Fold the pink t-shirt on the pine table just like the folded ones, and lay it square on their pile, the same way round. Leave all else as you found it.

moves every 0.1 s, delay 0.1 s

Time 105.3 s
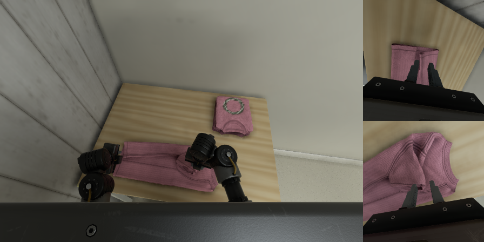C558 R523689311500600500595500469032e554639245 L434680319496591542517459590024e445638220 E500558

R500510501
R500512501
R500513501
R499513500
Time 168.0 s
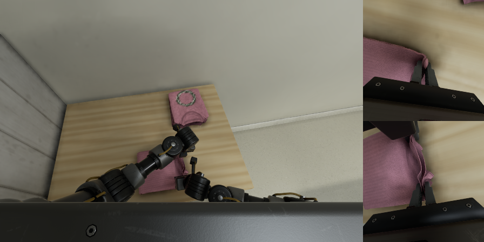C558 R507701301478591536597516519008e591636258 L500702331482598511597516519010e454632274 E500558

R501503500
hold
hold
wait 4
R500498500499500500500 L500498500500500498500
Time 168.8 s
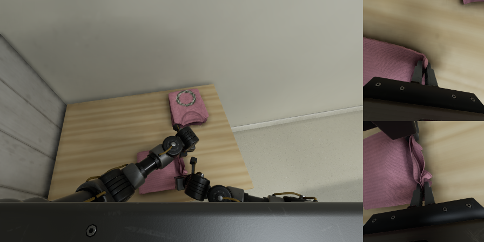C558 R507701301478591536597516519007e591636258 L500702331482598511597516519008e454632274 E500558

R500492500499500501500 L499492500501500497500
R498487500 L497487500501500497500
R497484499500500502500 L497484500501500496500
R496483499500500503500 L497483499502500495500
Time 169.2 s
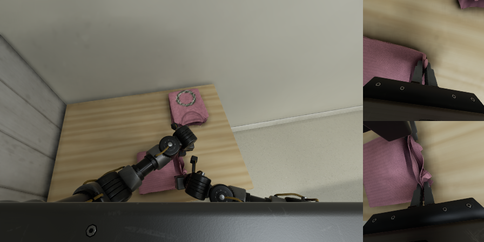C558 R507697300477591535597517519006e592636257 L500698331485598511597513519008e452633272 E500558

R496484499500500504500 L497483500502500494500
R495485500501500503500 L496485499502500494500
R496488499501500503500 L497487500502500495500
R498493500 L498493499501500497500
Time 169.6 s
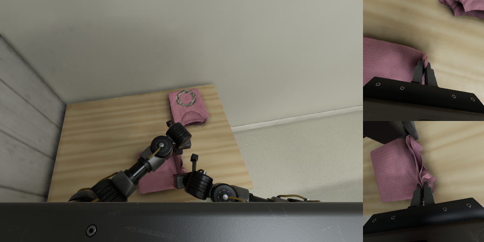C558 R505691300473589536596521519006e593636256 L498691331493599514598504519007e449635267 E500558

hold
L500500500
R500500500
hold
hold
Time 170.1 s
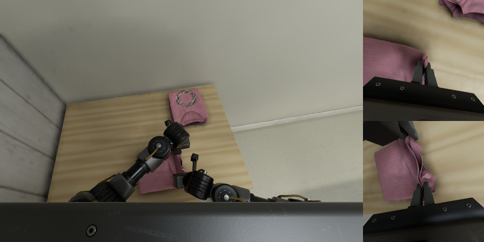C558 R504689300472589536596522519006e593636256 L498690331495599515598502519007e448636265 E500558

R496493499500500501500e501498504 L498493499502500496500
R494487498500501503500e501498505 L495486499503500493500
R493483498501501504500e501499504 L493483498504500492500
R493483498501500504500e500500502 L493483498504500493500
